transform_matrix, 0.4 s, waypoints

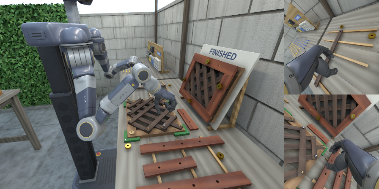R 442 -287 173, 1 0 -100, 99 17 1, 41, tips 14 19 124, 24 74 126, 6 75 125, -10 40 66, -22 40 59. L 417 283 107, -1 0 -100, -64 -77 0, 40, tips 15 -19 125, 23 -74 125, 7 -75 126, -10 -40 66, -22 -39 59. Base. Camera 273 -841 536, 10 90 -43, 99 -13 -4
right matrix: -0.167 0.986 0.007 0.442 0.986 0.167 0.002 -0.287 0.001 0.008 -1.000 0.173; gripper: 0.041; thumb: 0.014 0.019 0.124; index: 0.024 0.074 0.126; middle: 0.006 0.075 0.125; ring: -0.010 0.040 0.066; little: -0.022 0.040 0.059
left matrix: 0.772 -0.636 -0.006 0.417 -0.636 -0.772 0.000 0.283 -0.004 0.004 -1.000 0.107; gripper: 0.040; thumb: 0.015 -0.019 0.125; index: 0.023 -0.074 0.125; middle: 0.007 -0.075 0.126; ring: -0.010 -0.040 0.066; little: -0.022 -0.039 0.059
base: 0.000 0.000 0.000

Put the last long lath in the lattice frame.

right matrix: -0.159 0.987 0.003 0.442 0.987 0.159 0.005 -0.287 0.004 0.004 -1.000 0.173; thumb: 0.015 0.020 0.124; index: 0.024 0.075 0.125; little: -0.021 0.039 0.059
left matrix: 0.994 -0.111 -0.003 0.435 -0.111 -0.994 0.002 0.373 -0.004 -0.001 -1.000 0.103; gripper: 0.041; thumb: 0.015 -0.018 0.125; index: 0.024 -0.075 0.125; little: -0.021 -0.039 0.059
base: 0.000 0.001 0.000
